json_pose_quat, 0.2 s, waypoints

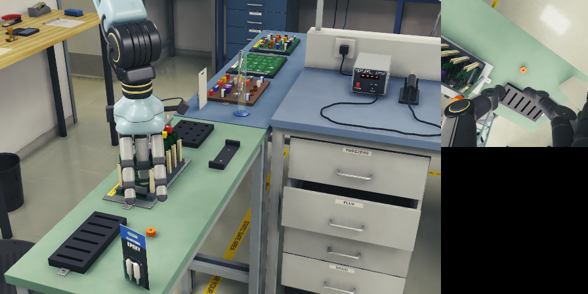R 459 -484 901, 0 2 -100, -19 -98 -2, 30, tips 0 -28 176, 30 125 157, 0 26 178, -30 124 157. Camera 258 -1472 1470, 32 83 -46, 93 -36 0
{"arm": {"position": [0.459, -0.484, 0.901], "rotation": [0.012, -0.996, 0.093, 0.001], "gripper": 0.030, "thumb": [0.000, -0.028, 0.176], "index": [0.030, 0.125, 0.157], "middle": [0.000, 0.026, 0.178], "ring": [-0.030, 0.124, 0.157]}}

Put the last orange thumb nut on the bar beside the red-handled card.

{"arm": {"position": [0.459, -0.494, 0.885], "rotation": [0.013, -0.995, -0.103, 0.001], "gripper": 0.031, "index": [0.030, 0.124, 0.157], "ring": [-0.030, 0.124, 0.158]}}
